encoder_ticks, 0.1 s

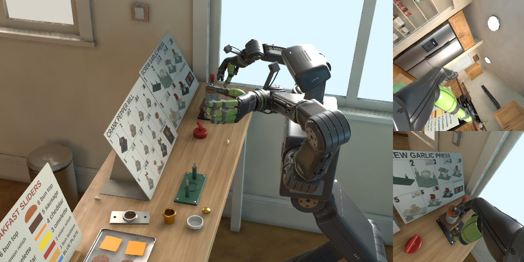R joints 105 100 -78 134 67 -96 97, 353 -449 203, 32 15 -94, 45 -89 1, 41, tips 15 19 125, 24 75 126, 7 75 125, -10 40 66, -21 39 59. L joints 9 147 53 140 -109 109 16, 319 252 537, 98 12 17, 13 -99 -9, 96, tips 15 12 123, 21 -106 124, 4 -106 125, -13 -107 122, -28 -104 102. Torso joints 396. Base. Camera 156 1522 1291, 13 -82 -56, -99 -16 1
3239,3190,1166,3567,2809,958,3146,41,15,19,125,24,75,126,7,75,125,-10,40,66,-21,39,59,2148,3715,2647,3640,812,3290,2230,96,15,12,123,21,-106,124,4,-106,125,-13,-107,122,-28,-104,102,396,0,0,2048

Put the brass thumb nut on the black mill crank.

3222,3078,1183,3583,2835,939,3160,41,15,19,125,24,75,126,7,75,125,-10,40,65,-22,39,59,2148,3716,2647,3639,813,3290,2231,96,15,12,123,21,-106,124,4,-106,125,-13,-107,122,-28,-104,102,396,0,0,2048
